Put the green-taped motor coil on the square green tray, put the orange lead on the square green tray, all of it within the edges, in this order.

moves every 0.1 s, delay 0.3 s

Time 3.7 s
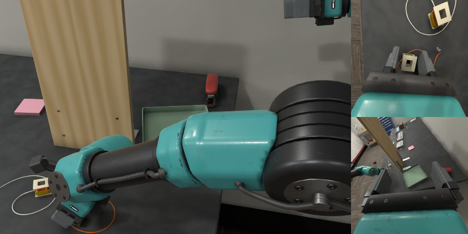C534 R558562459404518522525518595094 L440644378445582514525500597041

hold
L504488502
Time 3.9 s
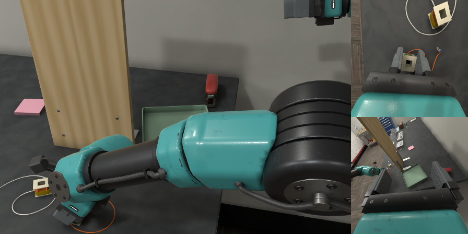C534 R558562459404518522525518595094 L440644378445582514525500597030

L509475504500501500500
L518465508500503500500
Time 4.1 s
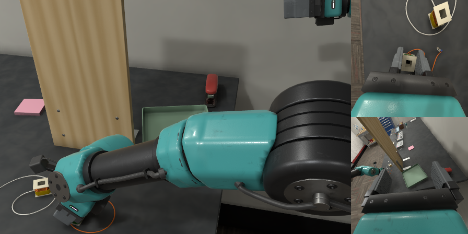C534 R558562459404518522525518595094 L440644378445582514525500597030

L526466511500503500500
L535472515500503500500
